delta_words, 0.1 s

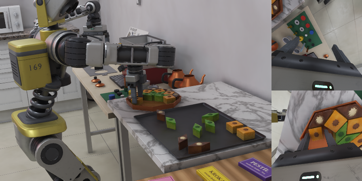R -27 499 1521, 0 100 0, 44 0 90, 49. L -217 307 1780, 0 100 0, -92 0 40, 110. Base. Camera 528, -2 29 96, 100 7 0

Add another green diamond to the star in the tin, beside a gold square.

R up 6 tipaway 0 L right 0 B500500500
